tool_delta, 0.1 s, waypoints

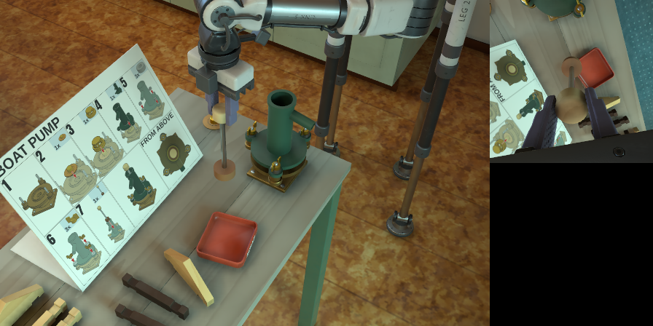R -38 738 800, 1 100 0, 75 -1 -66, 33. Camera 1787, 0 74 68, 100 0 0

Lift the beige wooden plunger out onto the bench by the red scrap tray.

R445467580499500500467
